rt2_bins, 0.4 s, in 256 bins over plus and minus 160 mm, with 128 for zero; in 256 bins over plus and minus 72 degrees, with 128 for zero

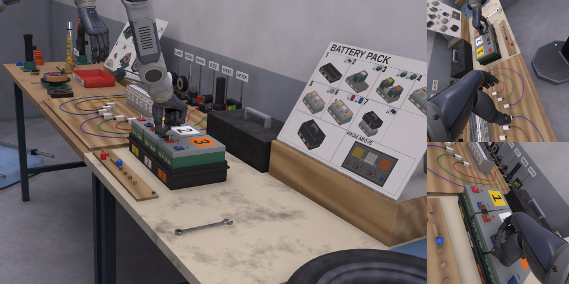R 481 -184 105, 0 1 -100, 79 62 0, 0, tips 17 35 105, 19 56 108, 7 45 63, -10 42 56, -22 42 51. L 420 270 251, -7 25 -97, -25 93 26, 85, tips 15 3 124, 21 -97 125, 4 -97 125, -12 -98 122, -27 -94 107. Base. Camera -90 -1344 534, 50 80 -32, 86 -51 6

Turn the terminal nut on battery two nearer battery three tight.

0 128 127 128 129 128 73 255 128 130 128 128 127 127 128 128 128 128 129 128 128 128 128 128 128 128 128 128 128 29 128 128 128 128 128 128 128 128 128 128 128 128 128 128 128 128 128 128
